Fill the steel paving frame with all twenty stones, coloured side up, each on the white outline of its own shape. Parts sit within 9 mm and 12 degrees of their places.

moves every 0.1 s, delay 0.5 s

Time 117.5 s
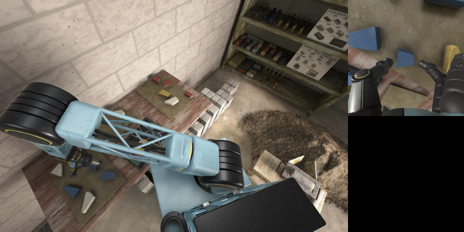C559 R369739303498600500401498510066t500454676i530621661m500543678r470624657e429571292

Rt500505500m500495500
R500500500t500505500m500495500
Rt500503499m500496499
Rt500508498i500501499m500487497r500495504
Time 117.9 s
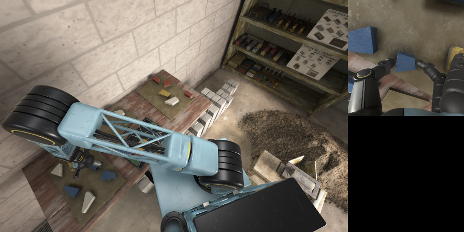C559 R368744302497600500401497510055t500459676i530621661m500538678r470624657e427575293

Rt500514496i500497503m500478493r500493506
Rt500515496i500493505m500476493r500492506
Rt500516496i500493506m500476493r500492506
R501498500i500492506r500492506
R501492500i500492505r500492505
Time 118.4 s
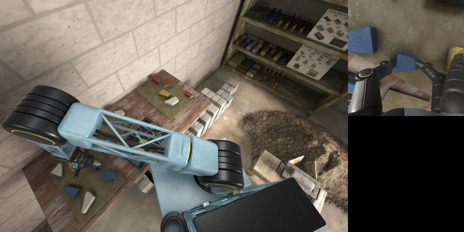C559 R368744303497600500401497510048t500463676i530621661m500534678r470624657e427575293

R500483500r500492505
R501474501500499500500r500492505
R505470503500496499500i500494503r500492505
R515475509500488499500i500493504r500492504
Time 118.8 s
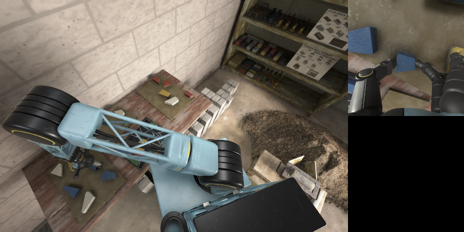C559 R368744302497600500401497510045t500464676i530613667m500533678r470614665e427575293

R525484516500480500500i500493503r500493503
R538492524500474500500
R546496529500471500500i500496502r500496502
R550499531500469499500
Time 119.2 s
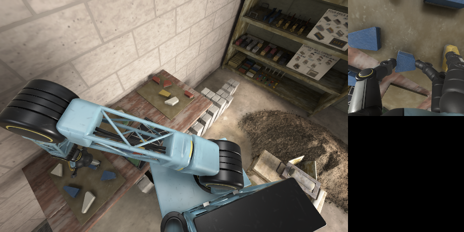C559 R369736303497600500400497509045t500464676i530605671m500533678r470604671e429570293

R551499531500469499500
R550500531500469499500
R550500531500469500500
R548503530499469500500
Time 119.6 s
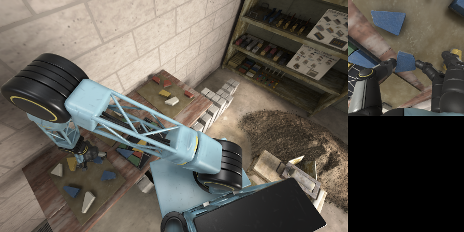C559 R379730309497600500402497482045t500464676i530598675m500533678r470597675e436560302

R544505527500471499500
R535506521500476499500
R525506515500482500500
R515505509500489500500
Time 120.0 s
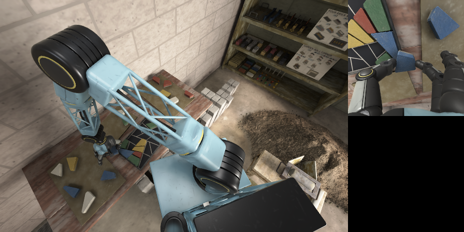C559 R403730325498600499424498435045t500464676i530596676m500533678r470594677e446555319

R507503505500495499500
R502501501
hold
hold
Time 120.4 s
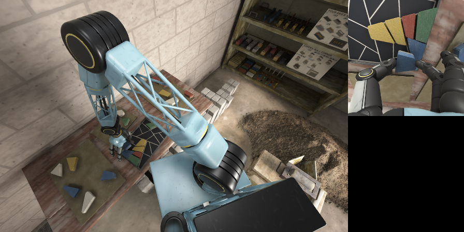C559 R420733335499600498456498410045t500464676i530595676m500533678r470594677e455554334

hold
hold
hold
R501501500500500501500
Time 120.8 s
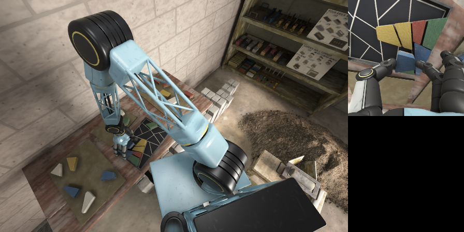C559 R423734337499600498463498407045t500464676i530595676m500533678r470594677e457555338

R502502500
R502504500500501501500
R501507500
R501509500498500502500
R501509501496500503500
R502508503493500504500e519513536
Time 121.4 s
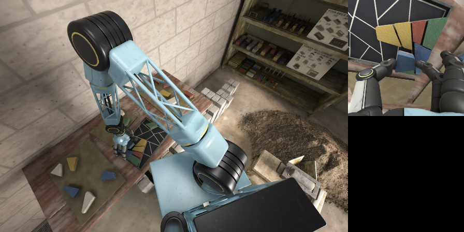C559 R423735337499600498463498407045t500464676i530595676m500533678r470594677e456555338

R502507503491500506500e529516547
R501506503490500507500e536519552
R501505503489500506500e541522553
R501505502490500506500
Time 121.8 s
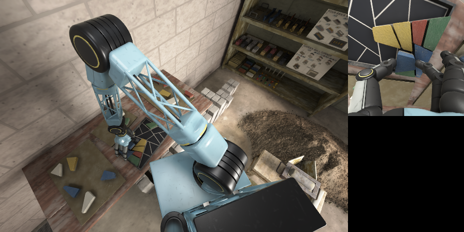C559 R424738337497600496462495408045t500464676i530595676m500533678r470594677e456558339

R501505502491500506500
R501503501493500505500
R500501502495500503500
R500500501497500502500
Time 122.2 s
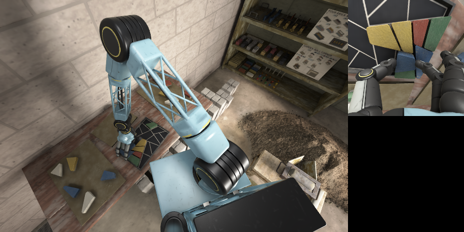C559 R424742338490598483463481409045t500464676i530595676m500533678r470594677e465564356

R500500500
hold
hold
R500500500t500514497i500499500m500478494
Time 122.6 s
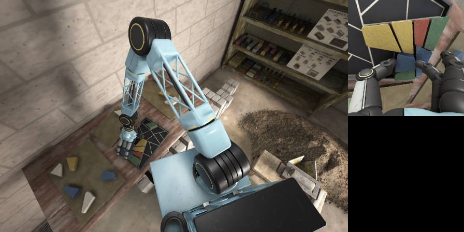C559 R424744338484595473465469412045t500464676i530595676m500533678r470594677e480573374

Rt500506499m500490498
Rt500499500i500501500m500500501
Ri500501500m500501500
hold
